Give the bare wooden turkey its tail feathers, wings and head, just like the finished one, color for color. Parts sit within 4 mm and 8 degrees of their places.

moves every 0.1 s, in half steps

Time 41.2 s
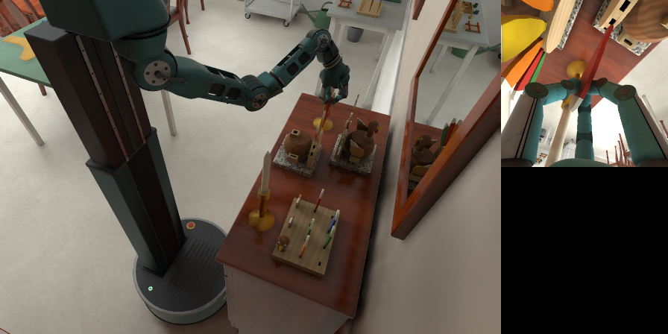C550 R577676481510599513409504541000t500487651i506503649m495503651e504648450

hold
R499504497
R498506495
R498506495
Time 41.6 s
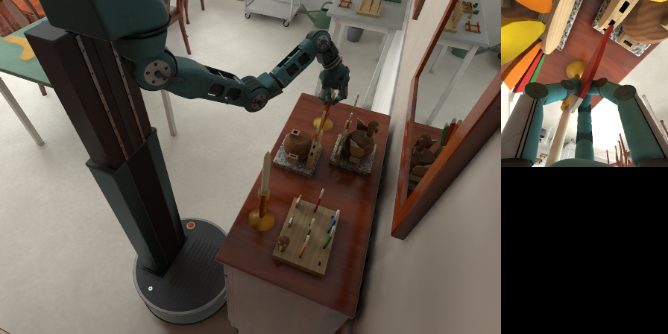C550 R577676481510599513409504542000t500487651i506503649m495503651e504649450

R498506495
R496508494
R497508492
R498504495
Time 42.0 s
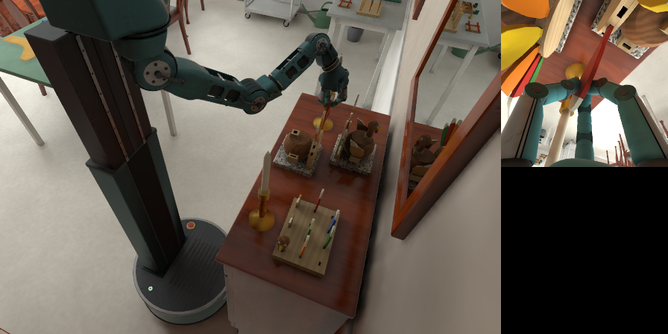C550 R576678479510599513409504542000t500487651i506503649m495503651e503650449

R499502497
hold
hold
hold
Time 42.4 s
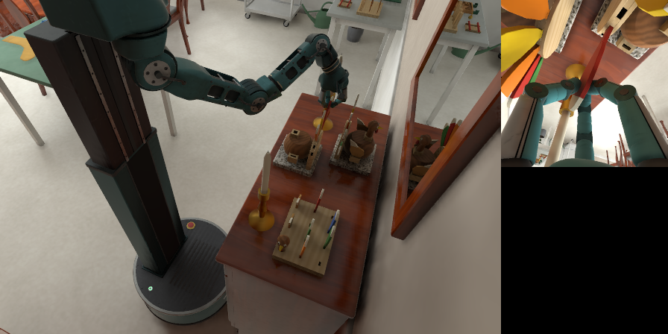C550 R576678479510599513409504542000t500487651i506503649m495503651e503650449

hold
hold
R496506494
R493514487
R490518484
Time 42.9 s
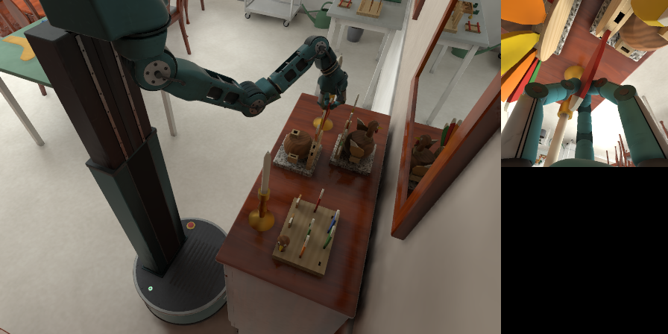C550 R575680478510599513409504542000t500487651i506503649m495503651e502652448

R491516487
R493512487
R496510491
hold
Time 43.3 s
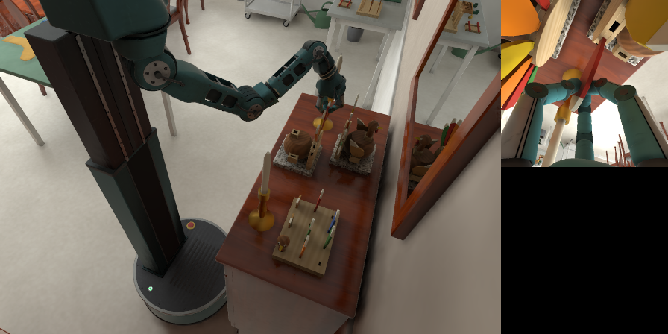C550 R574682476510599513409504542000t500487651i506503649m495503651e501655446

hold
hold
R499500497t500521488i477487481m525486479
R499502497t500507497i491495495m509495494
Rt500499500i501500500m499500500
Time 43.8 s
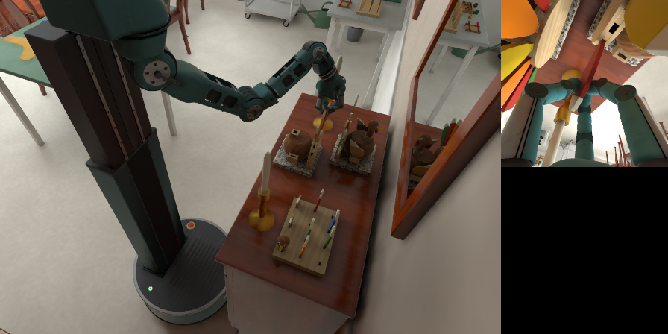C550 R574683476510599513409504542002t500486652i506504650m495503651e501655446

Rt500499500
Rt500499499i501501499m499501499
Rt500499499i501501499m499501499
Rt500495500i506503501m494503500
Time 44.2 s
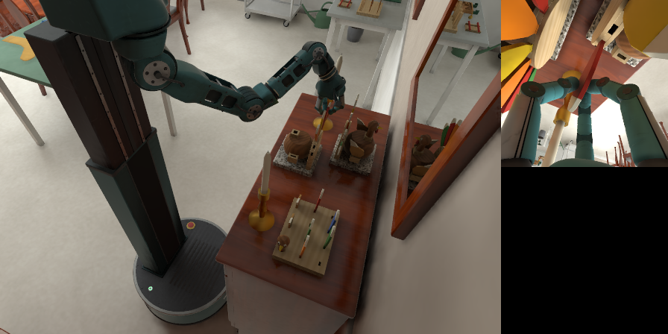C550 R574683475510599513409504542007t500483651i508505650m492504651e500655446

Rt500489501i511506502m485509501
Ri511506502
Rt500496500m491505501
R500496500i505503501m496502501
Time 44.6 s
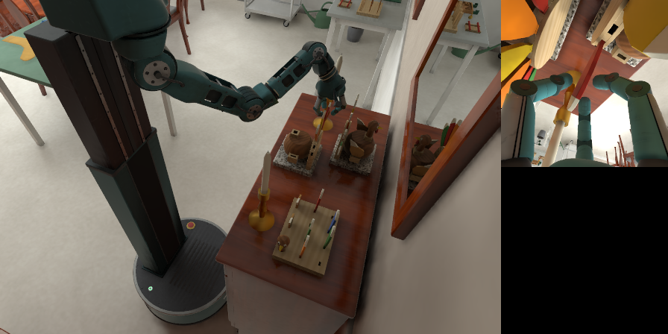C550 R574683475510599513409503542032t500474652i519511652m479512652e500655446

R502486505500498500500t500497500i507504501m495503501
R503474508
R505458512m496502500
R507444508502500501500
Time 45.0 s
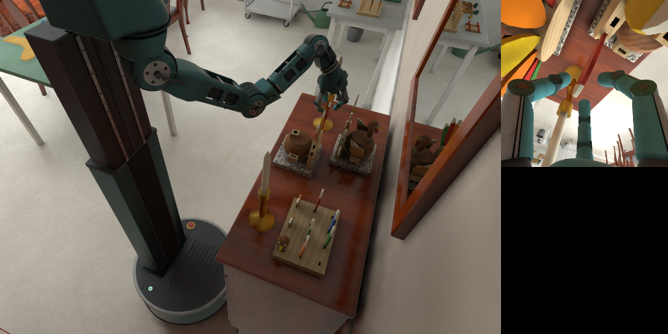C550 R575676477510599513409503541042t500470652i525515653m475515653e502652447

R509424482507496508500
R509410451514492516500
R512406419519488521500
R513414399522484522500
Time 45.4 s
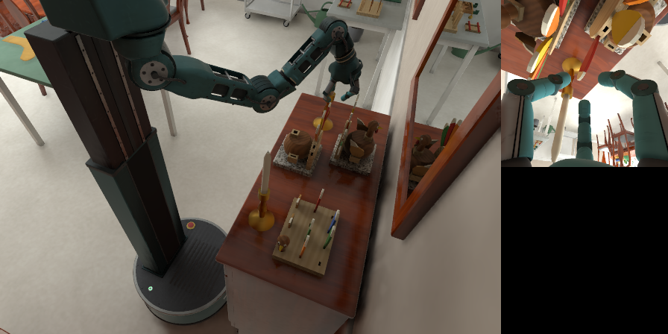C550 R576659466498597523407489535043t500470652i526515653m474515652e511643442

R510422386525480522500
R507428385526480520500
R503436383525482517500
R501438382527482514500
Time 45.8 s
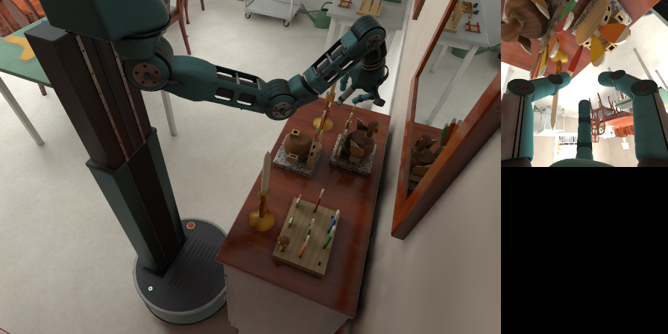C550 R577644443481590539406472518043t500470652i526515653m474515652e522633422

R499444378528482512500
R493448376528486507500
R490454374529490505500
R485460374529494504500
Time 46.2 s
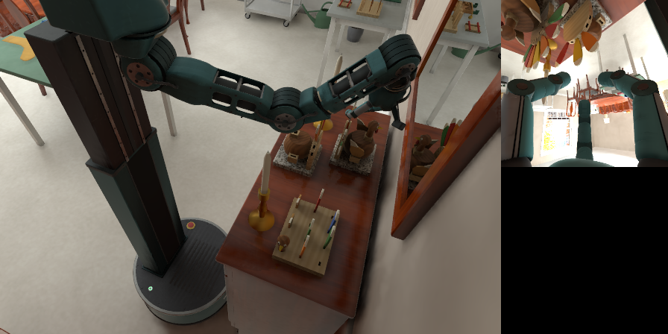C550 R576634420473581552406466504043t500470652i526515653m474515652e524623399

R477470372528500503500
R471482371528508503500
R464502372528516507500
R458520375528524512500
